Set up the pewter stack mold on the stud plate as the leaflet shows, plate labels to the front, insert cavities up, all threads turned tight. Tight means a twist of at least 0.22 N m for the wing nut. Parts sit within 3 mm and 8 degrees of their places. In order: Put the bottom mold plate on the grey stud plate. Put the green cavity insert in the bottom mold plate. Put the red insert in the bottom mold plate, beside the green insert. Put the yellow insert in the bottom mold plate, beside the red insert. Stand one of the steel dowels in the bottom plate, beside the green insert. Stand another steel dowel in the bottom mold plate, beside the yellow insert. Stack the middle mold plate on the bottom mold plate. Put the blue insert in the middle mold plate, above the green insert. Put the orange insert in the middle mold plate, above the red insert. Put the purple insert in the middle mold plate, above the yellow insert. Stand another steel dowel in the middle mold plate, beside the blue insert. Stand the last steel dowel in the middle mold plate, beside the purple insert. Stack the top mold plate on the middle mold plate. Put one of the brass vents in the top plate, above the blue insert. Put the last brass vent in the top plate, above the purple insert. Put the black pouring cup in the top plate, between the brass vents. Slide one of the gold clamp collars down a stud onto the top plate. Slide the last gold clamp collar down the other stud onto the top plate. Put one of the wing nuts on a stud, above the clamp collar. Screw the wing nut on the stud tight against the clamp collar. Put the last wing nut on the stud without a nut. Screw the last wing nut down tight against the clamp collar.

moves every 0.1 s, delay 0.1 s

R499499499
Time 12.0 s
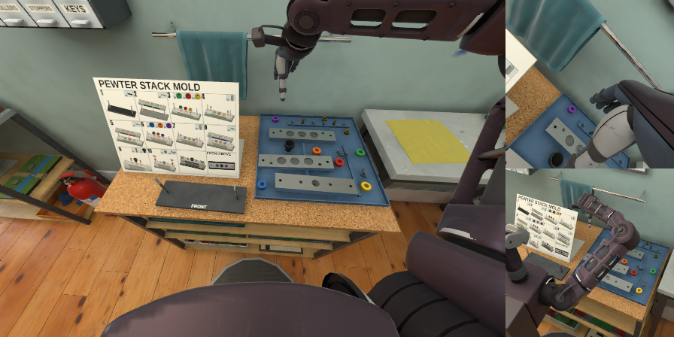C556 R514561351500600500497500600081t513490603i518589604m503590605r489590602l476588586e573515291

hold
Ri501500500r500491501l500498501
Rm501500500r500464495l502480506
Ri502500500m502500500r502447473l505455497
R499500499r502458456l506449473
Rr502481463l503469461
Rl502491469
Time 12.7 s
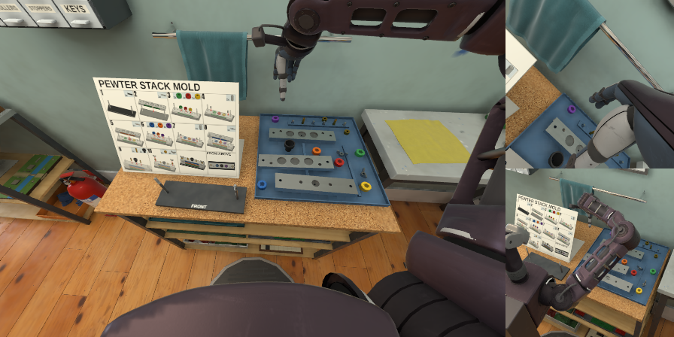C556 R514561351500600500497500600081t513490603i520589604m505590605r491536576l481541582e573515291

Rl500500489
Rt500501500i500499500m500499500r500501496l501501496
R501504498t500512501i500492501m500488500r500501497
R505512496500501500500t500509501
R510524493t500507501i500493501m500495500l500500499
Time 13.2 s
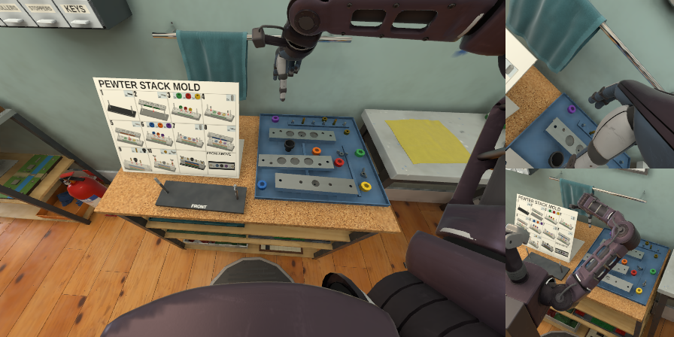C556 R515561351500600500497500600080t513493604i520586605m505586605r491534556l482533551e573515291

R515534491500502500500i500497500m501500500
R518540489500503500500t500513501i500494501m500495500r500500499l500500499
R519544488500503500500t500502500i500498500m500497500r500501500l500499500e517518497
R519546488500502500500t501515500i500493501m499492500r500500499l500500499
R519546488500502499500t500496499i500503499m499500500r500500501l500500501
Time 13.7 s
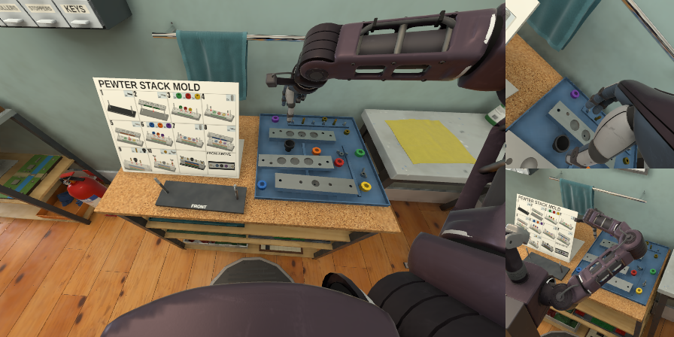C556 R523579347500600500501500600058t513506605i520577606m505576605r492534555l482533550e581523290

R519545488500503499500t500494499i500502499m500502500
R518546488500503500500
R516542490500502500500e512522497
R513536492500502500500t500499500e508518498
R509527494l500500499e505515499
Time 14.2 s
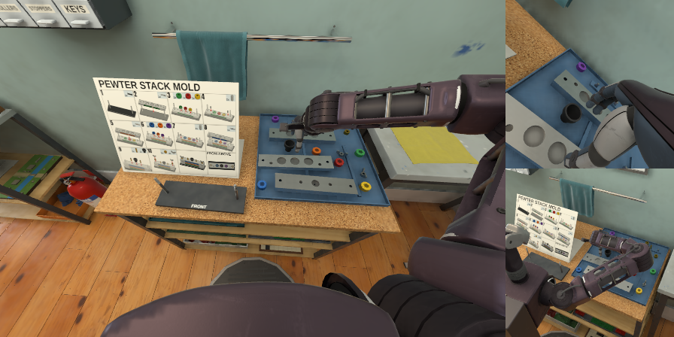C556 R532602341500600500505500600063t513502604i520577605m505577605r492534556l482533551e588535289

R506520495e504512499
R503512497
hold
hold
hold
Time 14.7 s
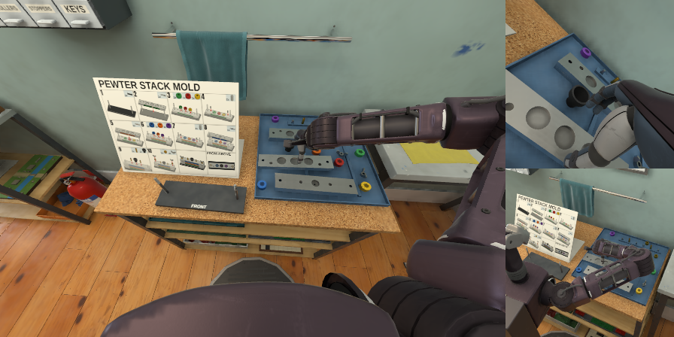C556 R536612340500600500506500600063t513502604i520578605m505577605r492534556l482533550e590540288

hold
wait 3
R499506498500500498500e501508501
R499514497500500497500e500516503
R499518497500500497500
R499516497500500497500
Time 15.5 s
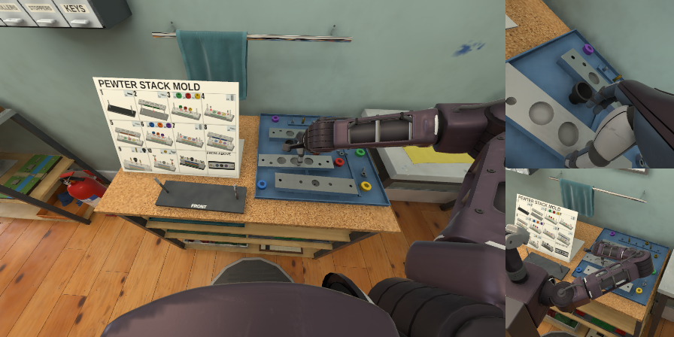C556 R536615339503600500506500600063t513502604i520578605m505577605r492534556l482533550e590543289

R499510498
hold
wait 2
R500500499
R500502499
R500504499
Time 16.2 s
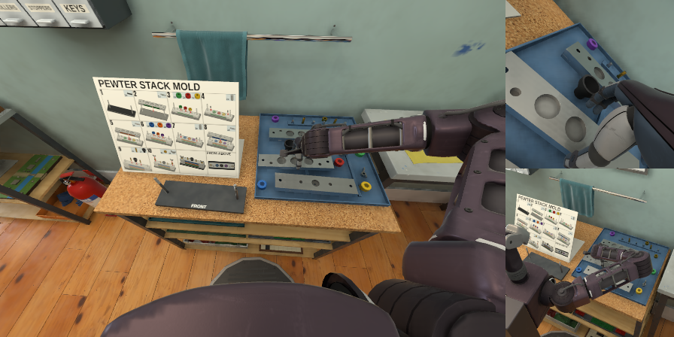C556 R536619338505600500506500600063t513502604i520578605m505577605r492534556l482533550e589546290

R499505499
R499505499
R499505500
R499505500
R499505499
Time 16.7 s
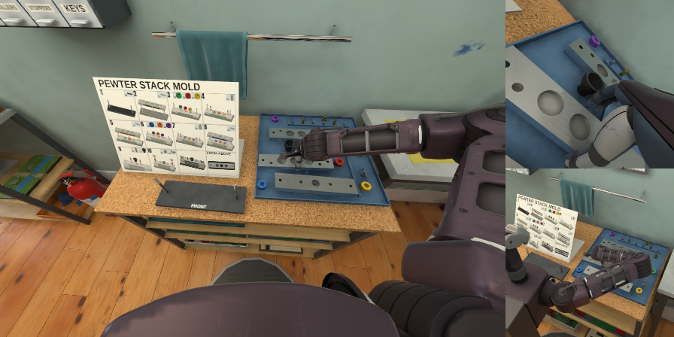C556 R536622338505600500506500600063t513502604i520578605m505577605r492534556l482533550e589548291

R500504499
R500504499
R500503500
R499502500
hold
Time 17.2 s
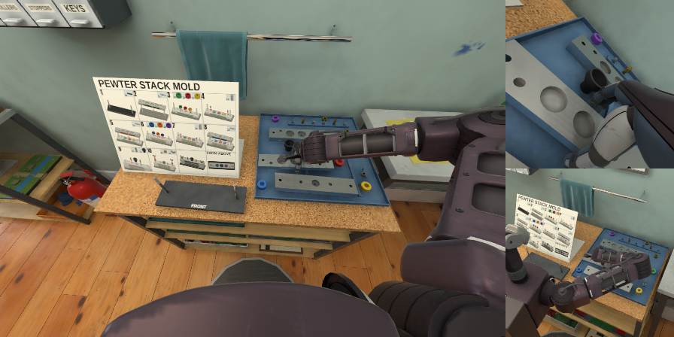C556 R536624338505600500507500600063t513502604i520578605m505577605r492534556l482533550e589549291

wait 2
Rt500505500i500494500m500495500
hold
Rt500505500i500494500m500495500
Rt500505500i500499500m500500499
hold
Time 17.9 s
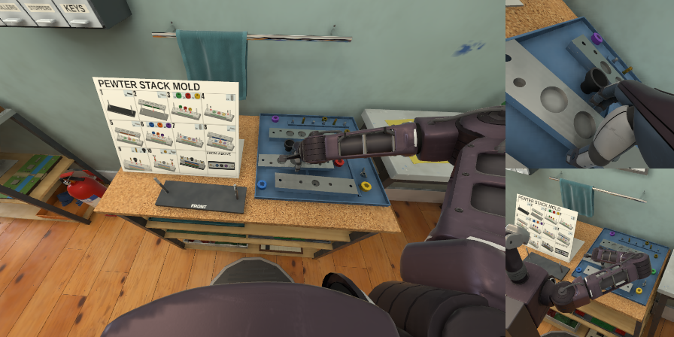C556 R536624339505600500507500600054t513506604i520573605m505573605r492534556l482533550e589549291

Rt500505500i500496500m500497500r500500499
Rt501515499i499490500m500491499r500500498l501500498
Rt501524496i499485499m500486498r500500497
Rt502527495i499484499m500486497l501500498
Rt502528494i499484498m500485497r500500498l501500498
Rr500500498
Rr500500498l500500498
Rr500500498l500500498
R499497499
R499488499r500500498l500501498
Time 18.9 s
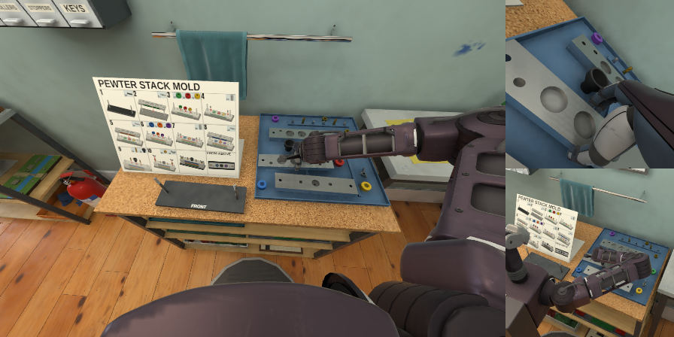C556 R536624338505600500507500600050t513509604i520572605m506572605r492533551l482533545e589549291

R499475498
R499458496e506476491
R498446493r500501498l500501499e507470488
R498441488e507468485
R498441483
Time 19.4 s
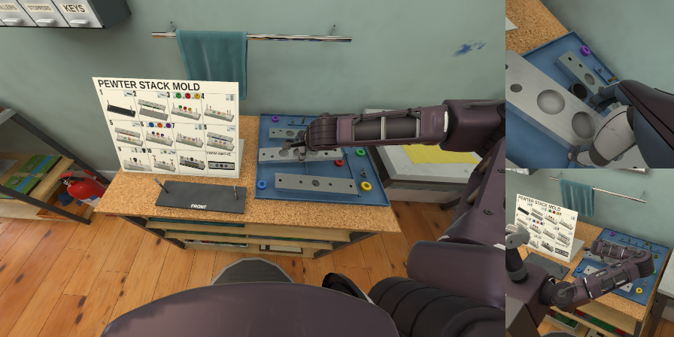C556 R536607337505600500506500600050t513509605i520571605m506572605r492534548l482535543e591542288

R498447481
R498454483m499486498r499501499e503476485
R498464487e501475487
R498475491e500481490
R498487495e500491495
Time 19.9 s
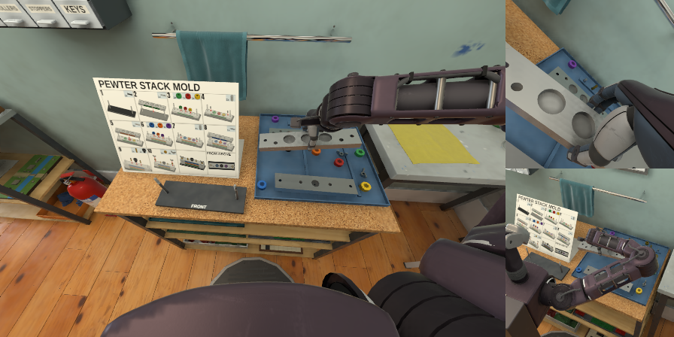C556 R535585329505600500506500600050t513508605i520571605m505571605r491535547l482535543e594529280

Re500497498
hold
hold
hold
B500501504
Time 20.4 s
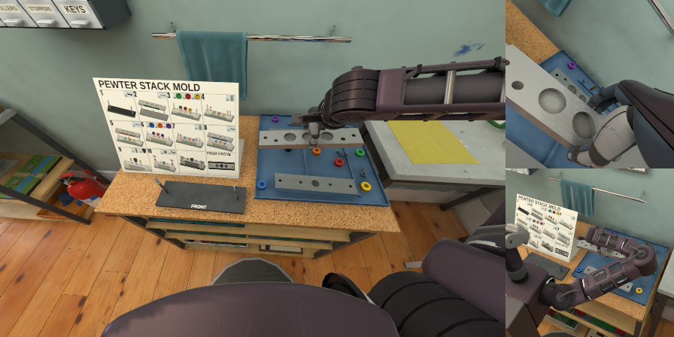C556 R535584328505600499506500600050t513509605i520571605m505571605r491535547l482535543e593526279

B500502515
B500504531
B500506546
B500508558
B499509565
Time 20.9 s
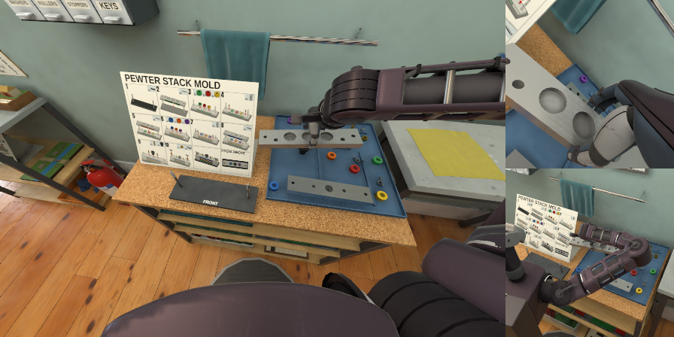C556 R535584328505600500506500600050t513509605i520571605m505571605r491535547l482535543e595526277

B499509568
B499509568
B500508563
B500507553
B500505539
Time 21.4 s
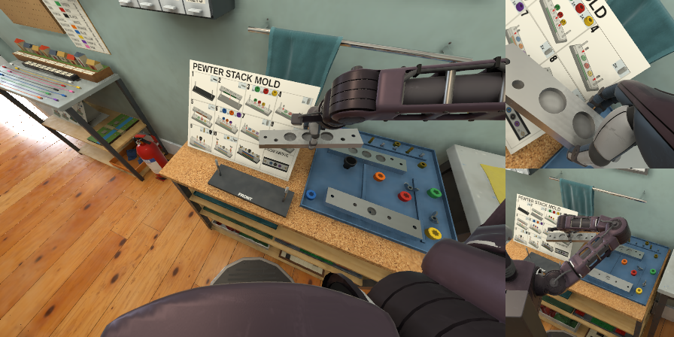C556 R535584328505600499506500600050t513509605i520571605m505571605r491535547l482535543e595526277

B500503524
hold
hold
hold
hold
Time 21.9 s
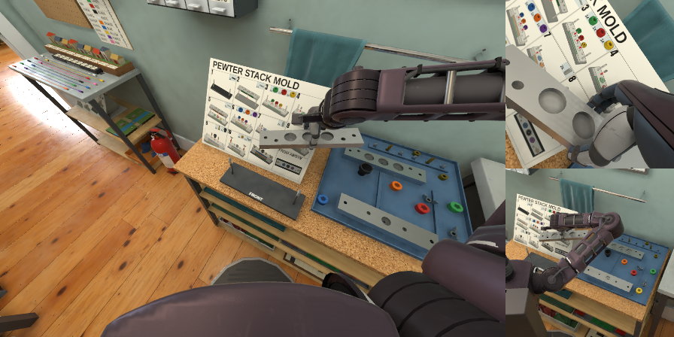C556 R535584328505600500507500600050t513508605i520571605m505571605r491535547l482535543e593526279

hold
R496495493500496500500
R495491487500492500500
R492488481500488500500
R490487478499484500500
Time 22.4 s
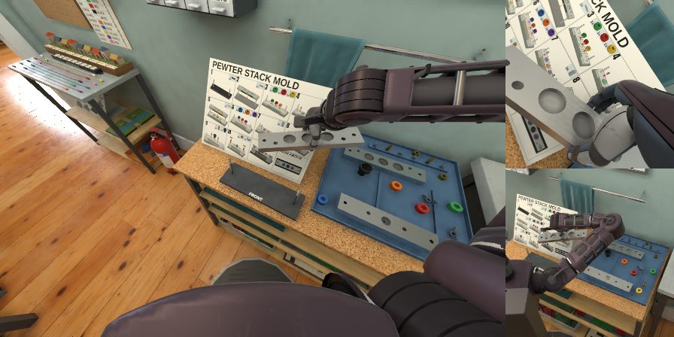C556 R534582325505600500499500600050t513509605i520571605m505571605r491535547l482535543e594526277

R489488480499482500500
R489489483498481500500
R489491486498480501500
R490492488499481501500
R490493490499481501500e505501492
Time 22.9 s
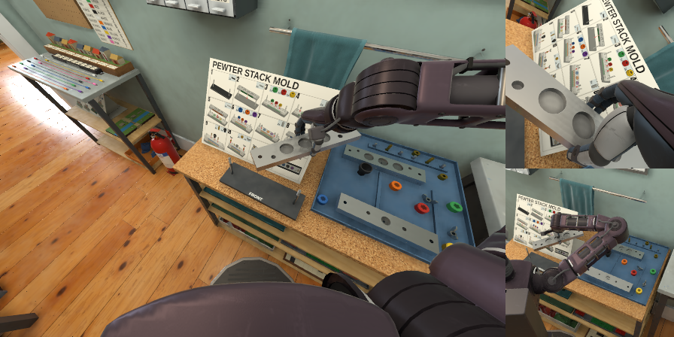C556 R529577317504600499467502594050t513508605i520571605m505571605r491535547l482535543e598527272

R490494492499481500500
R490495493499480500500t500528494r500501500
R491496493499481500500
R491497494499481501500
R491498495499481501500
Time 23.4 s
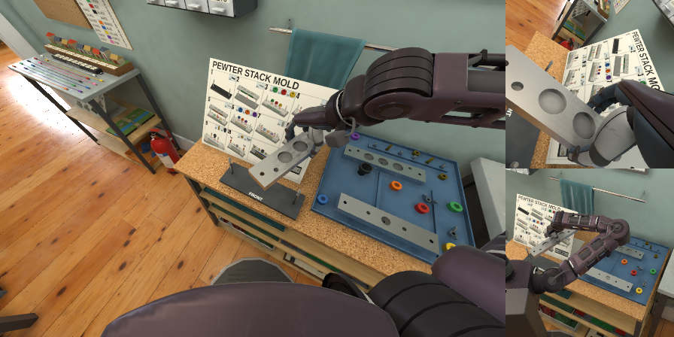C556 R525576313505600499437504577050t512509604i520571605m505572605r491536547l482535543e600528270

R491500496499481501500
R491502497499481500500
R491504496499481500500e497502506
R491503497499481500500t503528494e497501506
R491503497499480501500e495503508
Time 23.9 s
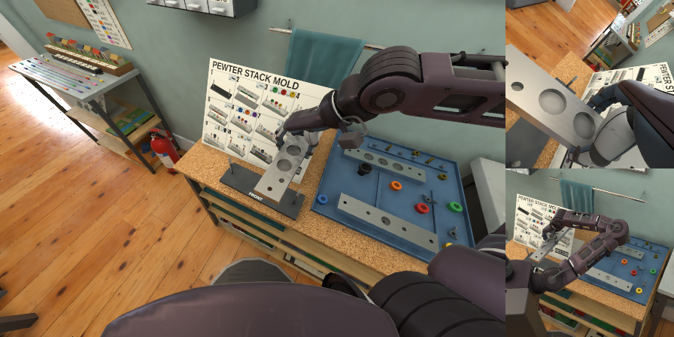C556 R521577311504600499414504552050t512509604i520571605m505572605r491536547l482535543e599530272

R491503498499481501500
R492504499499481500500
R491504499499481500500
R491503499499481501500
R492503499499481501500
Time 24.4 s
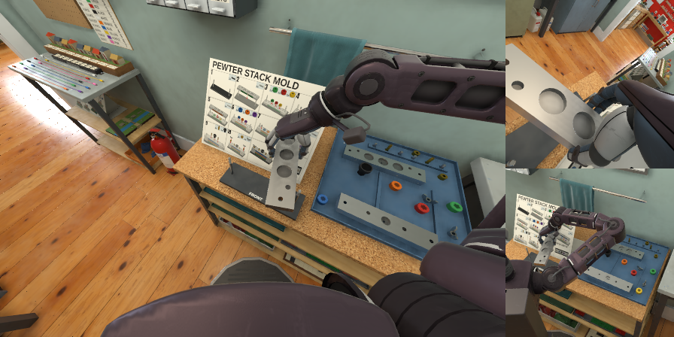C556 R517580311504600498402504519050t512509605i520571605m505572605r491536547l482535543e597532278

R492505499499481500500
R491506499499481500500
R491507500500481500500e489504514
R492507500500481501500e488505514
R492507500499481500500e487506515
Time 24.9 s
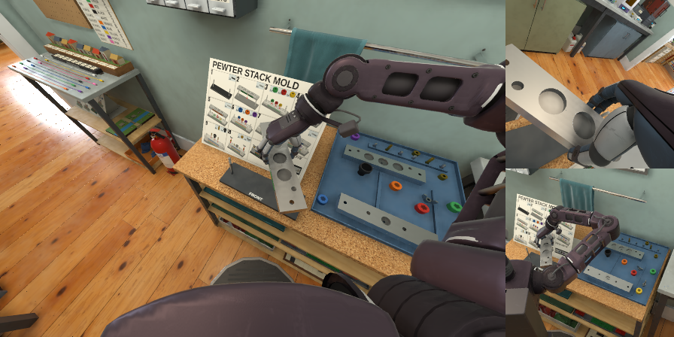C556 R513584311504600498401504485050t512509605i520571605m505572605r491536547l482535543e592535285

R492507501499481500500e485507516
R491507501499481500500e486508515
R491507501499481501500e483508516
R492507501499481500500e483507515
R492506501500481500500e483506514
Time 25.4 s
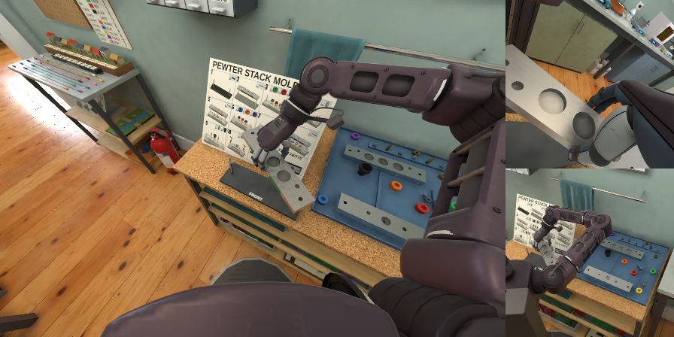C556 R509589312503600497412502452050t512509605i520571605m505572605r491536547l482535543e584539293

R492506501500481500500e481505514
R492507501499481500500e480501513
R492507501499480500500e479497512
R492506501499481501500e477495512
R493506502500483500500e478492510
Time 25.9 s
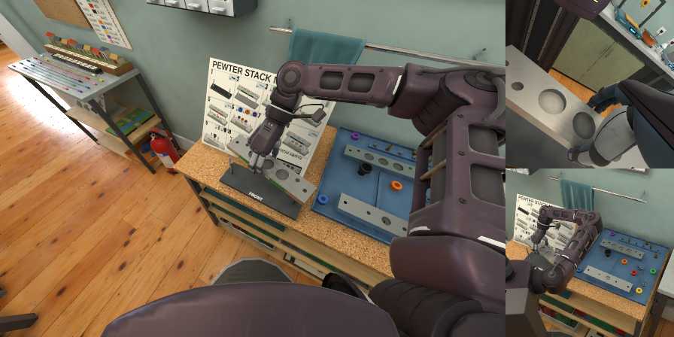C556 R505593313504600497434500425050t512509604i520571605m505572605r491536547l482535543e574541300

R494506502500486500500e481493508
R495505500500489500500e485495506
R496504499500493500500e489497504
R498502499e494498502
R499499499500499500500e499499500
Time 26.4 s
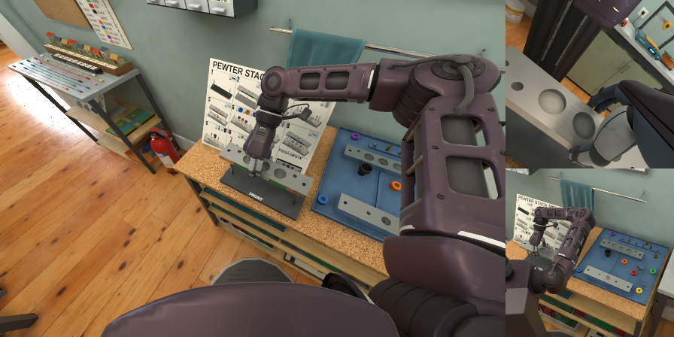C556 R503597314504600497451500413050t512509605i520571605m505572605r491536547l482535543e566539304

Re500499500
Rt503528494
R499498499
hold
hold
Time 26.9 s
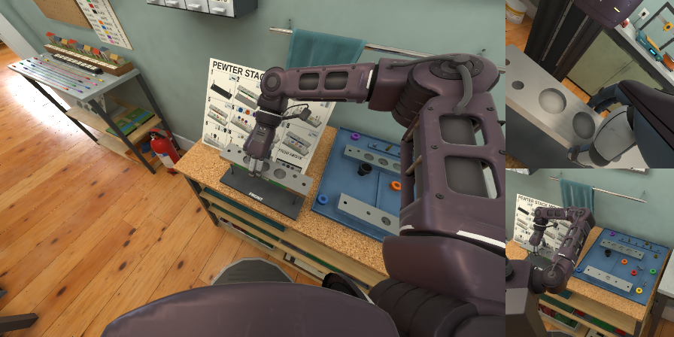C556 R503597314504600497451499413050t513508605i520571605m505571605r491536547l482535543e565539304

R499498498
hold
hold
hold
R498502499
R496505498500499499500
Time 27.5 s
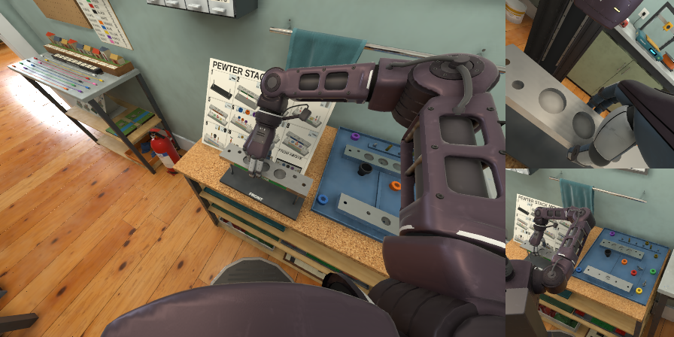C556 R503597314504600497451499413050t513508605i520571605m505571606r491536547l482535543e565539304

R496506498
R498504499
R499502499
hold
R499498499501500500500
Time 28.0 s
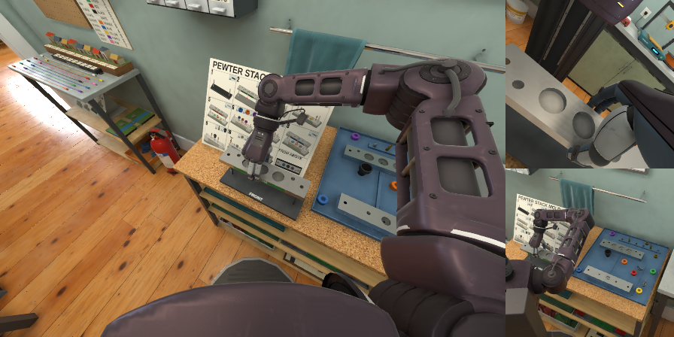C556 R502601314504600497452500412050t513508605i520571605m505571606r491536547l482535543e564540305

hold
hold
hold
R500498498
R500499498
R499501499
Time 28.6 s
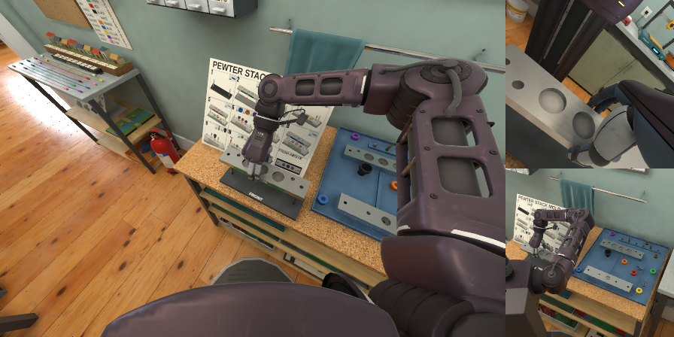C556 R503601314504600498452500412050t513508605i520571605m505571606r491536547l482535543e564540305

R499502499
R499503499
R499502498
hold
R499499499
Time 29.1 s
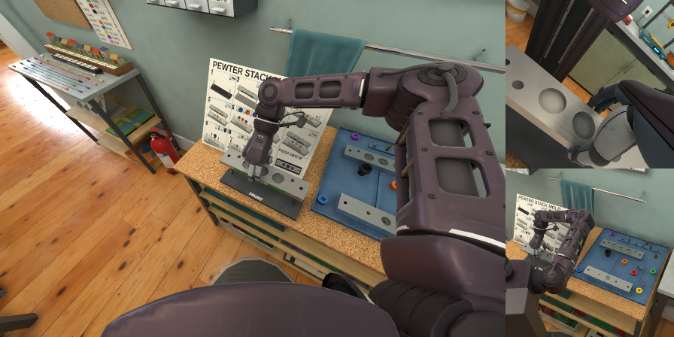C556 R503603314504600498452500412050t513508605i520571605m505571606r491536547l482535543e564542305

hold
R499498499
hold
R499500499499501500500
R499502499
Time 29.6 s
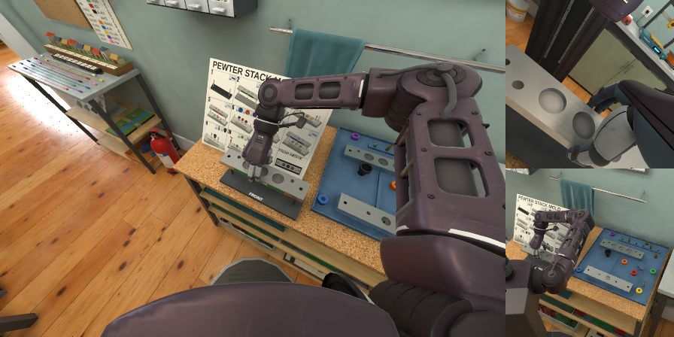C556 R503603314504600498452500412050t513508605i520571605m505571606r491536547l482535543e564542305

R499504499
R499503499e498501501
R499503499t501528494e497498501
R499503499
R499504499
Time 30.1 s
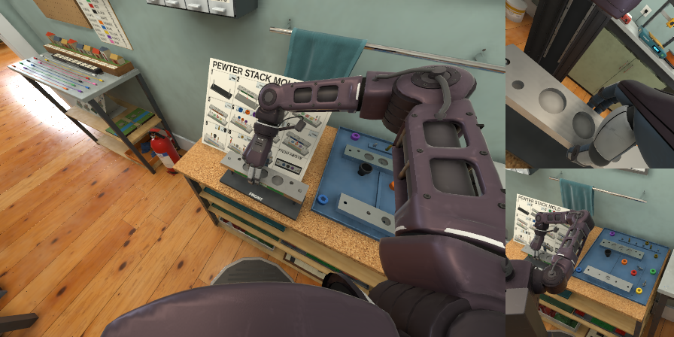C556 R503606314504600497451499413050t513508605i520571605m505571606r491536547l482535543e564543306

R499504499
R499504499
R499503498
R499503498
R499504499
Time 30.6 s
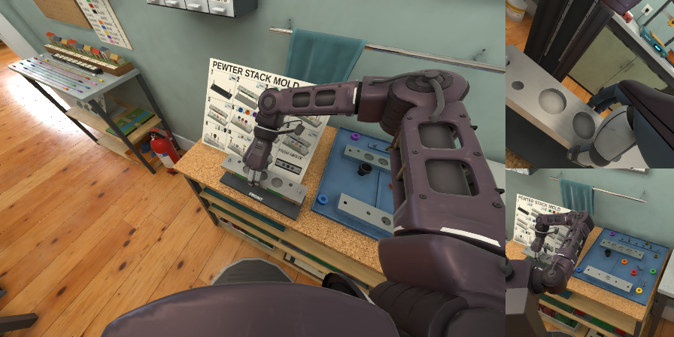C556 R503609314504600497451499413050t513508605i520571605m505571606r491536547l482535543e564544306

R499504499
R499503499
R499503499
R499504499
R499504499
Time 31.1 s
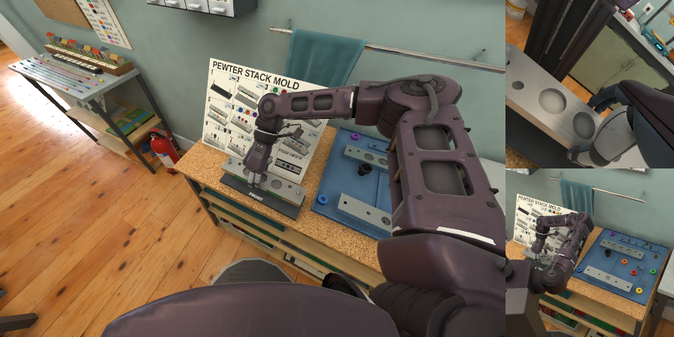C556 R503612314504600497451499413050t513508605i520571605m505571606r491536547l482535543e563546306

R499503499
R499503499
R499504499
R499504499
R499504499
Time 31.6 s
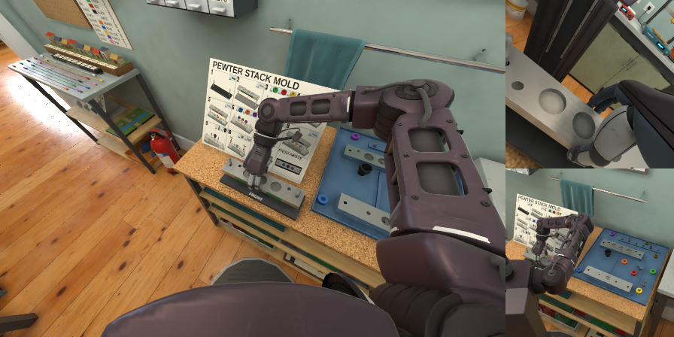C556 R503615314504600497451499413050t513508605i520571605m505571606r491536547l482535543e563548307

R499503499
R499503499
R499503499
R499504499
R499504499
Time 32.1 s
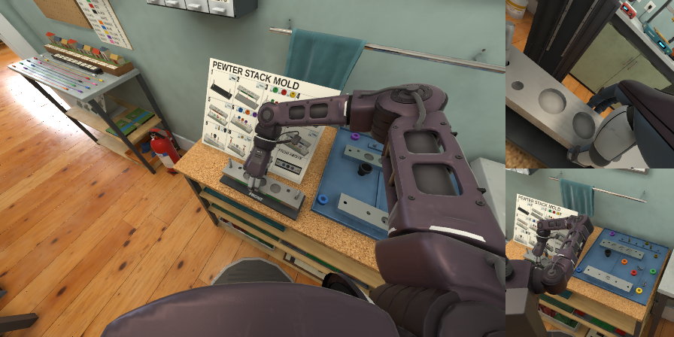C556 R502618314504600497451499413050t513508605i520571605m505571606r491536547l482535543e563550307

R499504499
R499504499e497499501
R499504499
R499503499
R499503498
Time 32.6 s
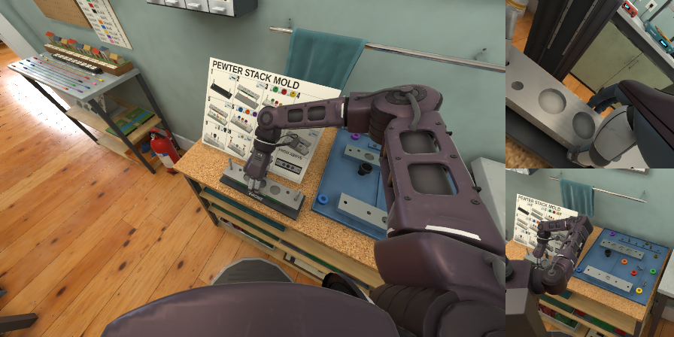C556 R503621314504600497451499413050t513508605i520571605m505571606r491536547l482535543e562551307

R499504498
R499504499
R499503499
R499503499
hold
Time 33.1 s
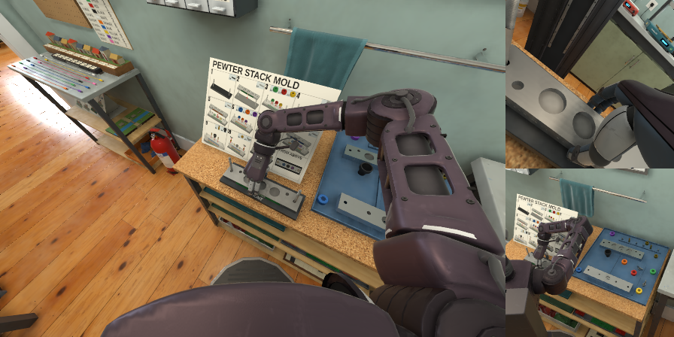C556 R502623314504600497451499413050t513508605i520571605m505571605r491536547l482535543e561553307

R499498499
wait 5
Rt502527495i499486499m500487498
R499500499t501513499i500493500m500494499
Rt500499500i500501500m500501500
Rt500498500i500502500m500502500
Rt500496500i500504500m500504500
Rt500492500i500507500m500508500r500500501l500500501
Rt500494500i500505500m500505500r500499503l500499503
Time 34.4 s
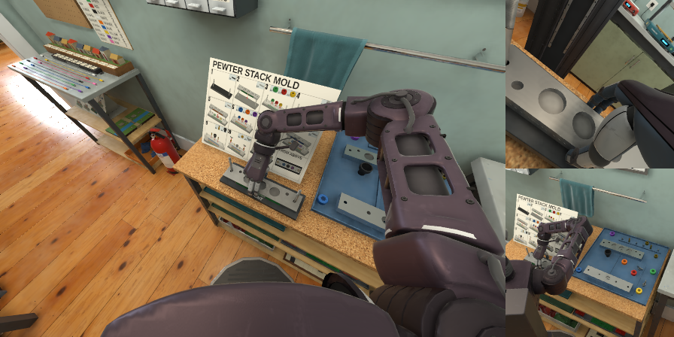C556 R502623314504600497451499413056t513505605i520574605m505574605r491536547l482535543e561553307

Rt500498500i500501500m500501500l501497504
Rr500499505l501499504
Rl500500503
Rt500501500l500500502
Rr500500502
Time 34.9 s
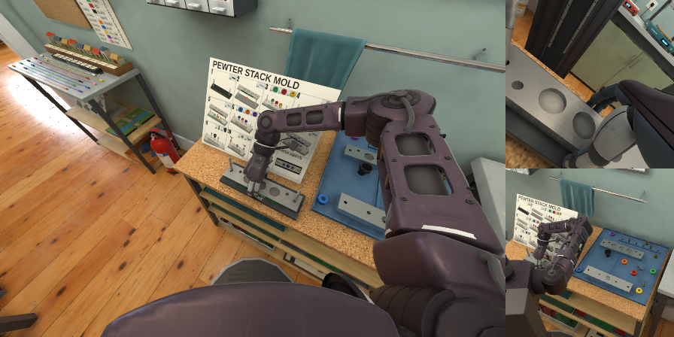C556 R502623314504600497451499413064t513500605i520577605m505578606r491534553l482533548e561553307

Rl500500501
Rl500500501
R500497499r500500501
R500491499
R499482499r500499501
R499470499
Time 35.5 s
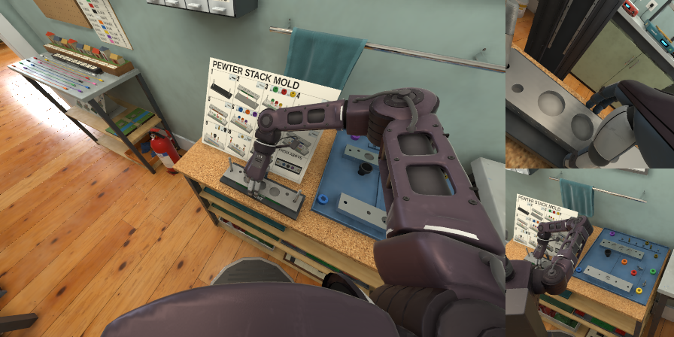C556 R503621314504600497451499413064t513501605i520577605m505578606r491534555l482533550e562552307

R499462499e504476497
R499458499
R499461499
R499467500
R499475500
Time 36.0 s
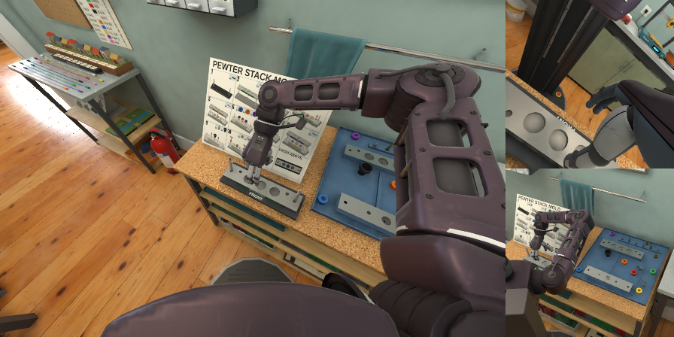C556 R503602314504600497451500413064t513501605i520577605m505578606r491533556l482533550e564542306

R499486499
hold
hold
hold
B497497500
B488488501
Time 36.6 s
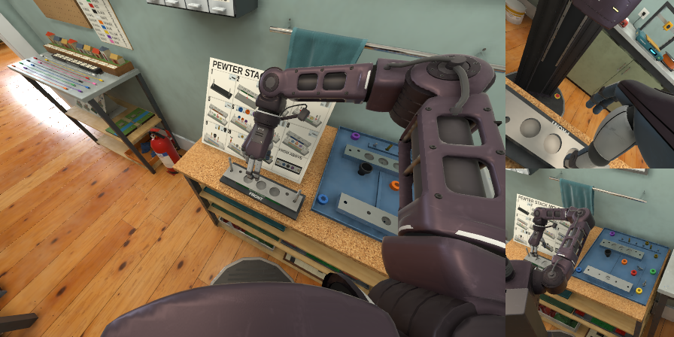C556 R502597314504600497451499413064t513501605i520577605m505578606r491533556l482533550e565539305

B478477502
B469467502
B463462502
B461460503
B465463503
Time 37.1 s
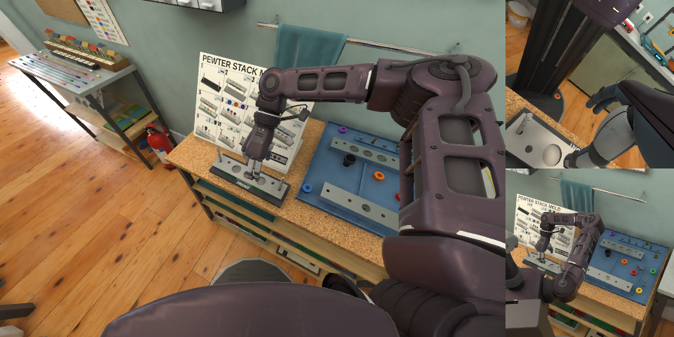C556 R503597313504600497451499413064t513501605i520577605m505578606r491533556l482533550e565539304

B472470502
B481481501
B492492501
hold
hold
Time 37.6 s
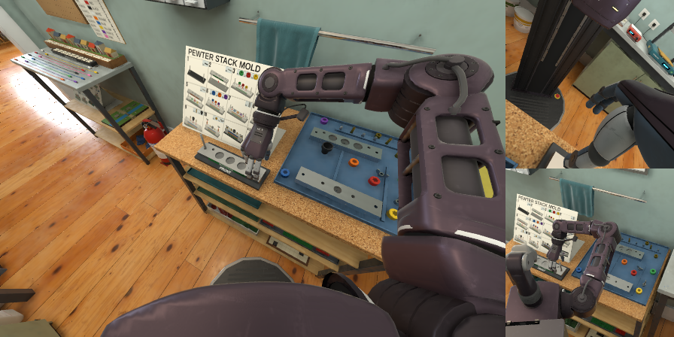C556 R502597314504600497451500413064t513501605i520577605m505578606r491533556l482533550e563539306

hold
hold
hold
hold
hold
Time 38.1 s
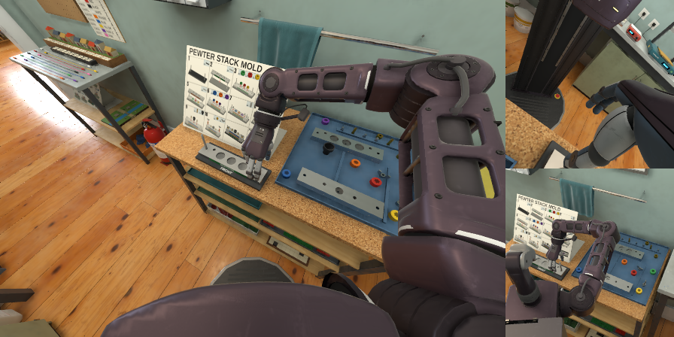C556 R502597314504600497451499413064t513501605i520577605m505578606r491533556l482533550e565539305

Re502504500
Re504510500
hold
Re502506500
hold
